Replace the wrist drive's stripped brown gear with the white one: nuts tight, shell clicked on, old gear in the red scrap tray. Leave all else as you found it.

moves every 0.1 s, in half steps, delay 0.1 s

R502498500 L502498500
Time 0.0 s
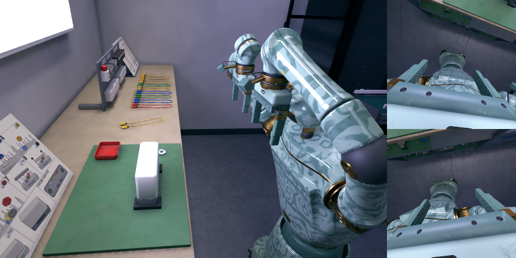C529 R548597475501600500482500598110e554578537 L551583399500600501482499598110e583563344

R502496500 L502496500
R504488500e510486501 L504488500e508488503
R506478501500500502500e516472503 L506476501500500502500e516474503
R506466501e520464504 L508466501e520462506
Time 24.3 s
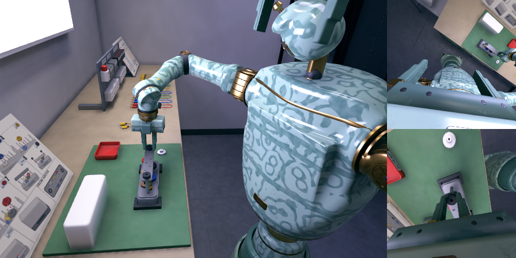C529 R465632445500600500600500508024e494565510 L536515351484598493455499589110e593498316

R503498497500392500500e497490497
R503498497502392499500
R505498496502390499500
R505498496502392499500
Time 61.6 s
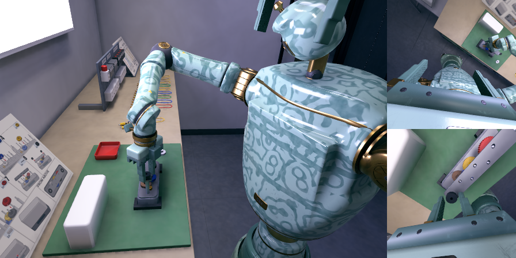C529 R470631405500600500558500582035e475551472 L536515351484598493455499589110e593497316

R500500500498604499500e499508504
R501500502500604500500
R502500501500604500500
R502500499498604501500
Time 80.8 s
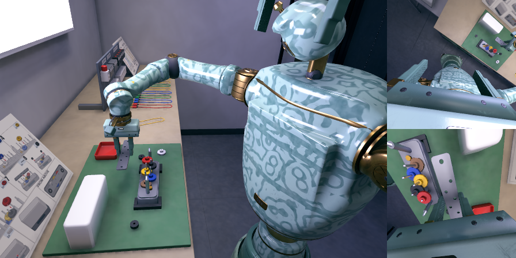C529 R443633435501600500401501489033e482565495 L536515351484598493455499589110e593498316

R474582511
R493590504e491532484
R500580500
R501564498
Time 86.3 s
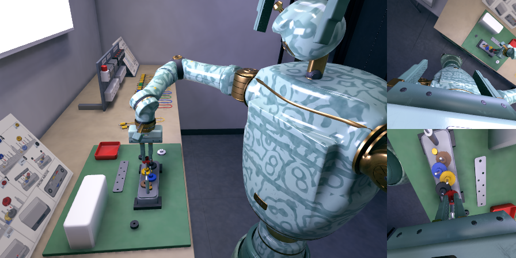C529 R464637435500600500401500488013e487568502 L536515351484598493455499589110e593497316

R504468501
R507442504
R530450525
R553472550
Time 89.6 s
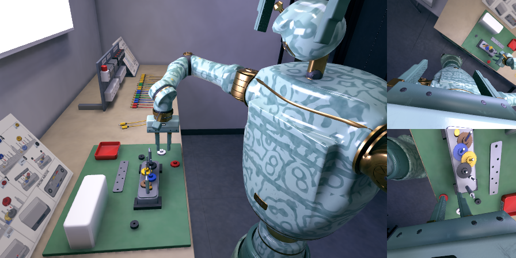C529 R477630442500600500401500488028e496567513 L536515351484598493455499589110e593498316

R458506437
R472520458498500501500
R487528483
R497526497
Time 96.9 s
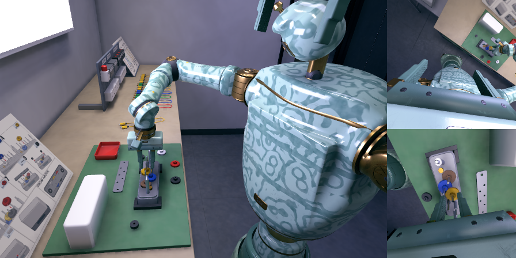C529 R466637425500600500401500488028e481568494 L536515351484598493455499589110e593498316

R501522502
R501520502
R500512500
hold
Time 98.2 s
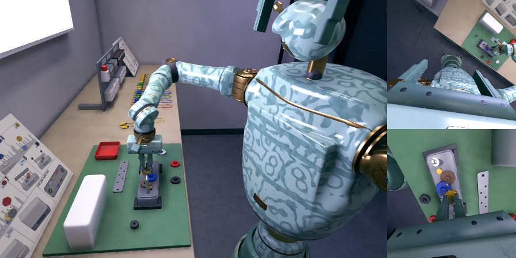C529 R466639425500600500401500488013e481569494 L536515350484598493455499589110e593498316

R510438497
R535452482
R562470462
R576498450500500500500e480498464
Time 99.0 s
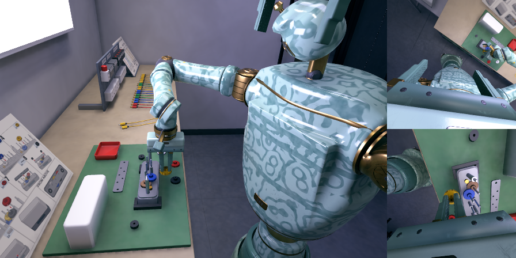C529 R485633413500600501401500488013e477566484 L536515350484598493455499589110e593497316

R537590475e490554461
R523576485
R511558493
R504538499
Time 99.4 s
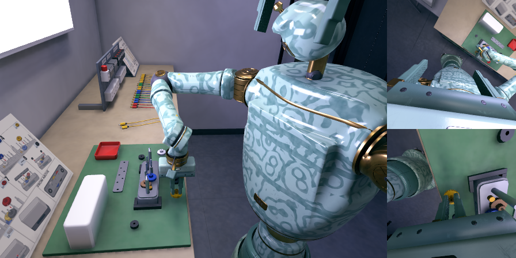C529 R493651408501600501401501488013e474577475 L536515350484598493455499589110e593498316

R502520499
R500508500
R500502500
hold
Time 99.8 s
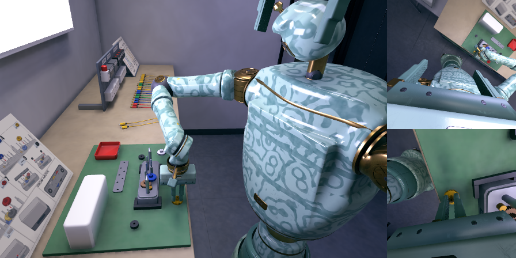C529 R494657408501600500401501488013e474581474 L536515351484598493455499589110e593498316

hold
R500500500500500500515
hold
hold
hold
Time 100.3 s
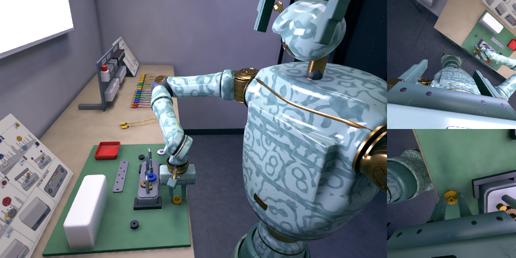C529 R494657408501600500401501488028e474581474 L536515350484598493455499589110e593498316

R502494499
R502482501
R495460504
R484436509
R475422515
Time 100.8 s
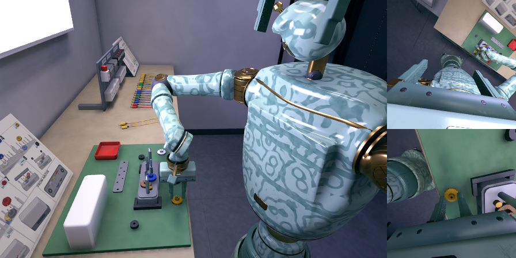C529 R493652408501600500401501488028e474578475 L536515350484598493455499589110e593498316

R466416522
R455420527e513448540
R442432532e517454541
R433460537
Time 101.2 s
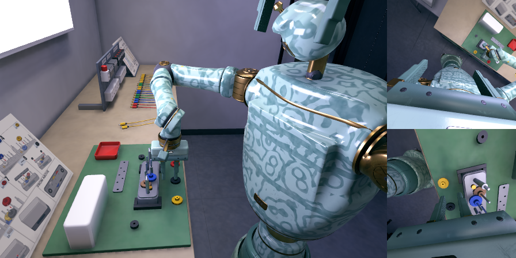C529 R486634412500600500401500488028e476568483 L536515351484598493455499589110e593498316

R426492541
R442520532
R473540516
R495544504
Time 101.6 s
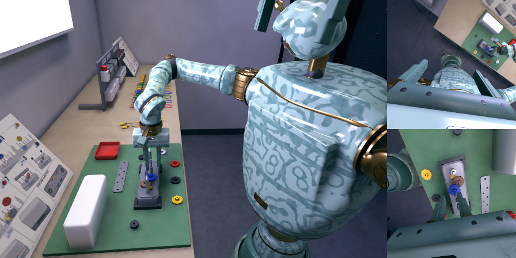C529 R471632420501600499401501488028e480565491 L536515351484598493455499589110e593497316

R501534498
R501520498
hold
hold
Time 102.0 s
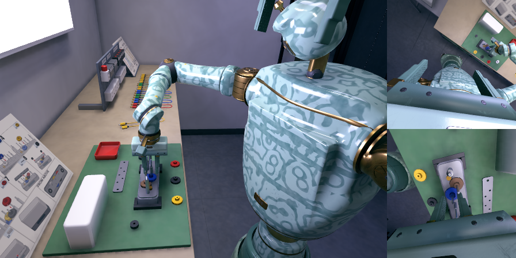C529 R470639420501600500401501488028e480569490 L536515350484598493455499589110e593497316

hold
hold
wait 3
R500512500
R498524501
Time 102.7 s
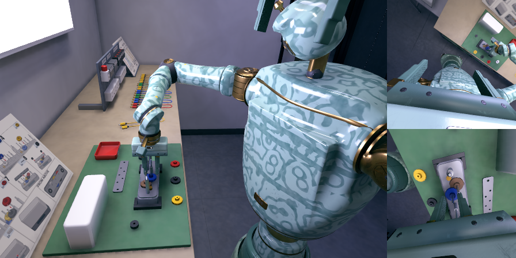C529 R471639420500600500401500488028e480569490 L536515351484598493455499589110e593497316

R500520500
R500510500
R500504500
hold
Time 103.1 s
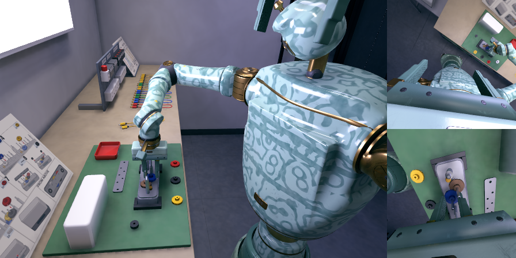C529 R470643420501600500401501488028e479571490 L536515351484598493455499589110e593497316

hold
R502500499500500500480
hold
hold
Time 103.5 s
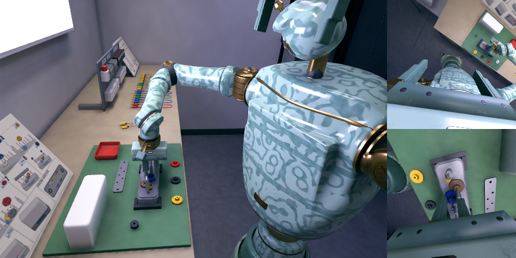C529 R470644420500600500401500488013e479571490 L536515351484598493455499589110e593497316

hold
R502494501
R502474501
R504448501
R504432501
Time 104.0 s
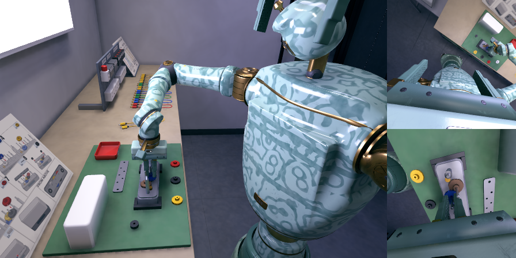C529 R470641420500600500401500488013e479570490 L536515350484598493455499589110e593497316

R507430496e500466500
R523448471e489468474
R543468443e478482450
R552486424
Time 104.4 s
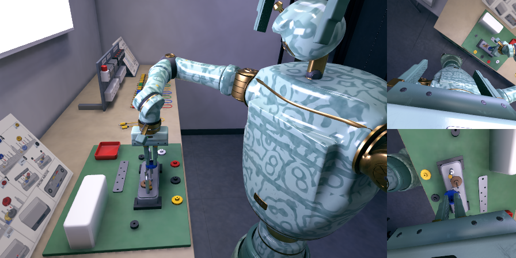C529 R472628417500600500401500489013e479563489 L536515351484598493455499589110e593498316

R557504418
R555524421
R552542426
R546560434
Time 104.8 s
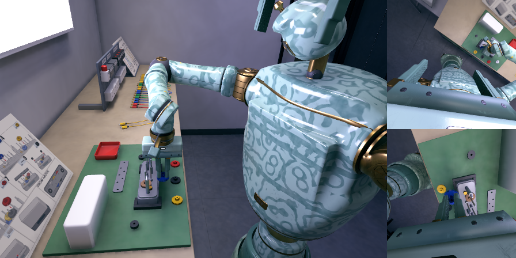C529 R484629400500600501401500488013e473564471 L536515350484598493455499589110e593497316

R542572441
R537576446
R533576454
R521568470e505540465
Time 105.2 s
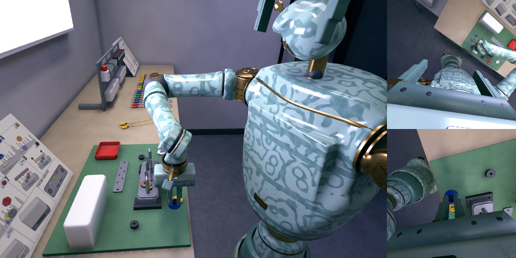C529 R494643387500600501401501488013e472575454 L536515350484598493455499589110e593497316

R509554487
R503536497
R500520500498500501500
R500510500
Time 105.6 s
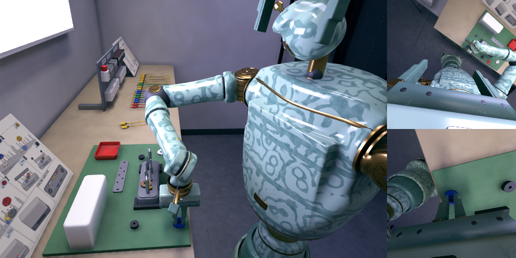C529 R497655383500600500401500488013e473582448 L536515350484598493455499589110e593497316

hold
hold
hold
R501500502500500500515
hold
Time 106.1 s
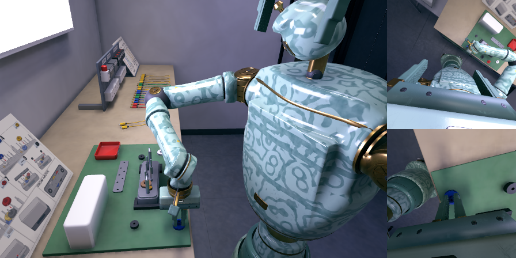C529 R497657383500600500401500488013e473583448 L536515350484598493455499589110e593497316

hold
hold
R500492500
R500480500
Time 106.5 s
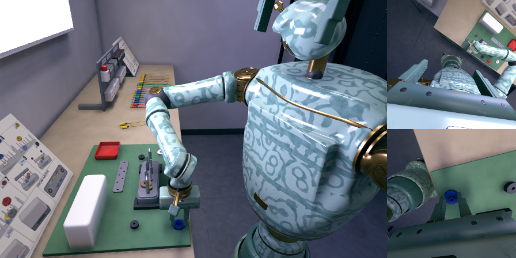C529 R497657383500600500401500488028e473583449 L536515350484598493455499589110e593497316

R496460507
R484436519
R471422531
R463416541
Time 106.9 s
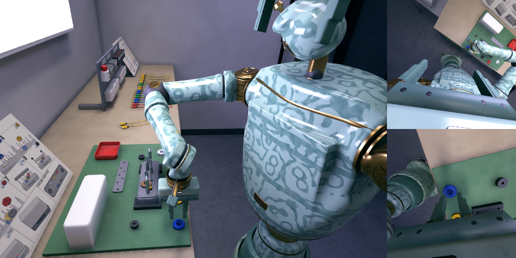C529 R495648385500600500401500488028e472578452 L536515350484598493455499589110e593497316

R455422549
R448436560
R438454569
R433478574e518476580
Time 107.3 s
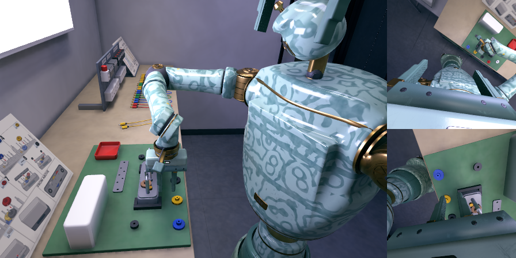C529 R485631395500600499401500488028e472567466 L536515350484598493455499589110e593497316

R431498575
R434510570
R450528553
R478550525
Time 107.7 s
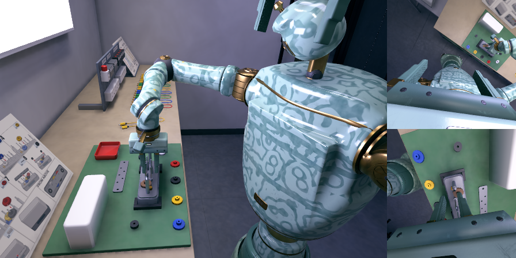C529 R470630411501600499401501488028e476564483 L536515351484598493455499589110e593497316

R495556505
R499544498
R502526499
hold
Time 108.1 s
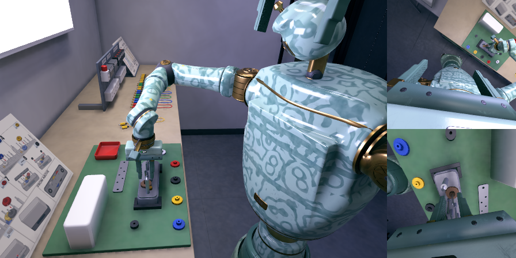C529 R467640414501600500401501488028e477570484 L536515350484598493455499589110e593497316

hold
hold
hold
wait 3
R500512500
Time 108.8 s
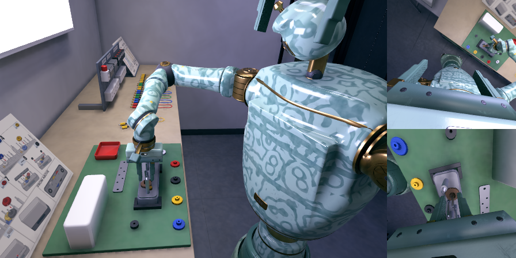C529 R467642414500600499401500488028e477570484 L536515351484598493455499589110e593497316

R498524501
R500520500
R500510500
R500504500
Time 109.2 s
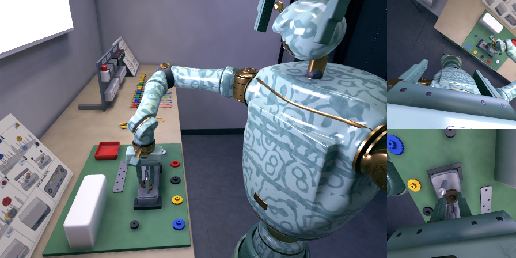C529 R467645414501600500401500488028e477572484 L536515351484598493455499589110e593497316

hold
hold
R500498500500500500480
hold
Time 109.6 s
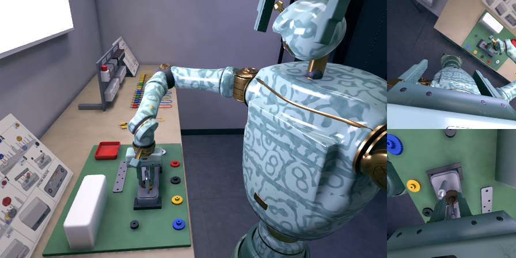C529 R467646414500600500401500488028e477572484 L536515351484598493455499589110e593497316

hold
hold
R502494501
R502470501
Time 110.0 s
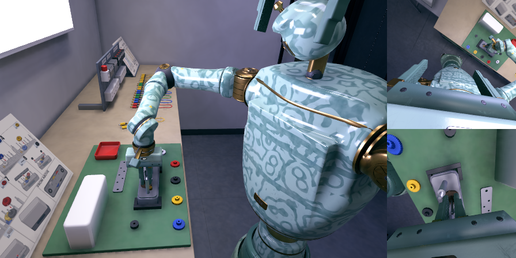C529 R467646414500600500401500488013e477572484 L536515351484598493455499589110e593497316

R502440501
R504422501e502458508
R499420504e504456507
R476440527
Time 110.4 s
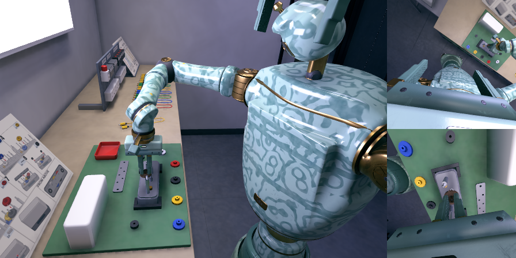C529 R467632414500600499401500488013e477567485 L536515350484598493455499589110e593498316

R451468555
R436492569
R427506574
R429518573
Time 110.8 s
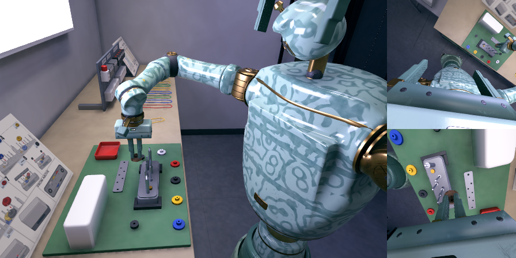C529 R455627426501600499401501488013e481563492 L536515351484598493455499589110e593497316

R431526573502500501500
R429530573
R427532574
R429534573
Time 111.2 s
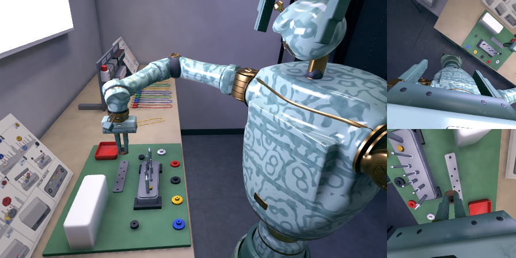C529 R439633443501600500401501488013e484565498 L536515351484598493455499589110e593497316

R430532571
R430532571501500502500e490508486
R430532571
R428532571
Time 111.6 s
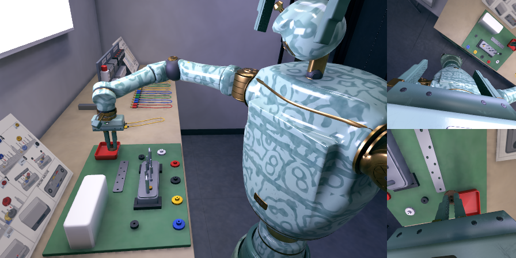C529 R423640459501600499401501489013e483568497 L536515351484598493455499589110e593497316

R432532568
R443528559
R458522545502500501500
R477512523
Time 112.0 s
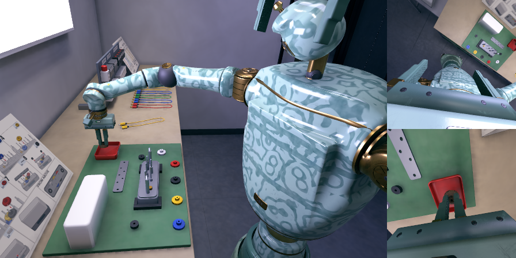C529 R410646473501600499401501489013e479572488 L536515351484598493455499589110e593497316

hold
R498500501500500500500
hold
hold
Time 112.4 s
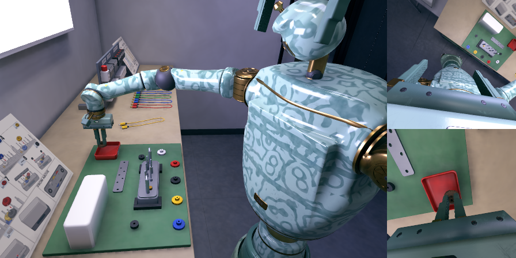C529 R408647475501600500401501489013e477574484 L536515351484598493455499589110e593497316

R519506501
R536516503501500502500
R530530502
R513540501
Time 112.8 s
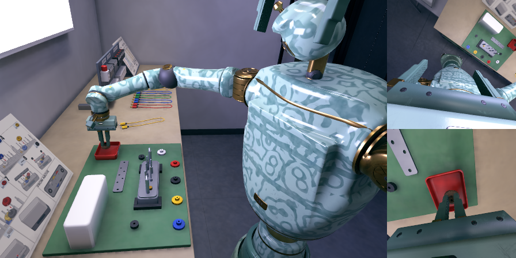C529 R412650475500600500401500489013e479574490 L536515351484598493455499589110e593497316

R502536499
R499522498
R502510499
hold
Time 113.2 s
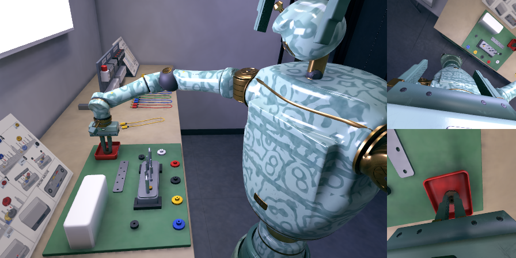C529 R413656475500600500401500489013e480577490 L536515350484598493455499589110e593497316

hold
hold
R500506500
R500504500499500498515
